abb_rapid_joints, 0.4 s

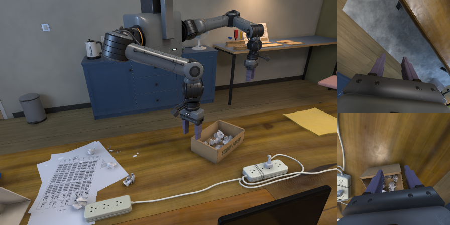R joints 98 41 -115 98 -70 3 55, 496 -245 115, 0 0 -100, -100 -3 0, 57. L joints 121 74 -129 112 -78 4 -47, 400 433 178, 0 0 -100, 11 -99 0, 45. Torso joints 392. Base. Camera 1016 -847 624, -66 60 -45, 69 73 -4
T_ROB_R: MoveAbsJ [97.6,40.6,-114.7,98.1,-69.5,2.8,54.8], vmax, fine, tool0;
T_ROB_R: g_MoveTo 57.4;
T_ROB_L: MoveAbsJ [121.1,73.7,-129.3,112.5,-78.1,4.3,-47.4], vmax, fine, tool0;
T_ROB_L: g_MoveTo 45.3;
Set_torso [392.3];
Set_base [0.0,0.0,0.0];

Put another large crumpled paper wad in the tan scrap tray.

T_ROB_R: MoveAbsJ [97.9,53.6,-117.2,99.5,-68.7,1.1,43.6], vmax, fine, tool0;
T_ROB_L: MoveAbsJ [121.0,73.6,-129.3,112.5,-78.1,4.3,-47.4], vmax, fine, tool0;
Set_torso [393.2];
